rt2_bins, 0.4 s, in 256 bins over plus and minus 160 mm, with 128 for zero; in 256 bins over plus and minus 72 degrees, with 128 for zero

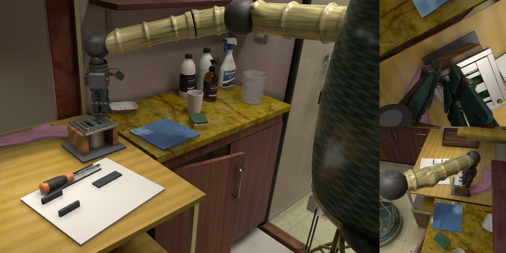R 952 -89 125, -1 -1 -100, -56 83 -1, 16. Base. Camera 61 724 635, 48 -76 -43, -83 -56 6

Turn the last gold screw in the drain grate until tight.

0 85 120 154 130 105 133 130 128 128 128
